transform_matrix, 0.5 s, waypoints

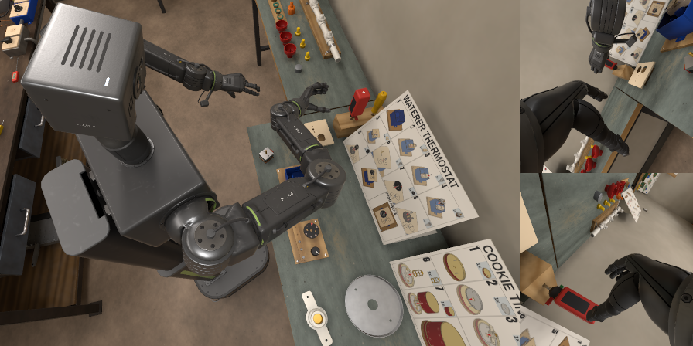R 627 53 194, 83 -49 -26, 51 86 0, 69, tips 13 -2 105, 18 80 105, 3 80 105, -11 81 102, -23 80 90. L 422 257 181, 46 6 -89, -71 63 -32, 81, tips 13 10 103, 20 -86 105, 5 -90 105, -8 -34 55, -18 -33 50. Base. Camera 134 -341 953, 18 36 -92, 83 -56 -6
right matrix: -0.225 0.512 0.829 0.627 0.133 0.859 -0.494 0.053 -0.965 -0.001 -0.261 0.194; gripper: 0.069; thumb: 0.013 -0.002 0.105; index: 0.018 0.080 0.105; middle: 0.003 0.080 0.105; ring: -0.011 0.081 0.102; little: -0.023 0.080 0.090
left matrix: -0.536 -0.709 0.459 0.422 -0.777 0.627 0.060 0.257 -0.330 -0.325 -0.886 0.181; gripper: 0.081; thumb: 0.013 0.010 0.103; index: 0.020 -0.086 0.105; middle: 0.005 -0.090 0.105; ring: -0.008 -0.034 0.055; little: -0.018 -0.033 0.050
base: 0.000 0.000 0.000

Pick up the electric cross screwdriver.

right matrix: -0.243 0.366 0.898 0.666 0.091 0.930 -0.355 0.014 -0.966 -0.004 -0.260 0.176; little: -0.023 0.081 0.089
left matrix: -0.536 -0.709 0.459 0.422 -0.777 0.627 0.060 0.257 -0.330 -0.325 -0.886 0.180; thumb: 0.013 0.010 0.104; index: 0.019 -0.089 0.104; middle: 0.005 -0.089 0.105; ring: -0.008 -0.033 0.055; little: -0.017 -0.033 0.049
base: 0.000 0.000 0.001
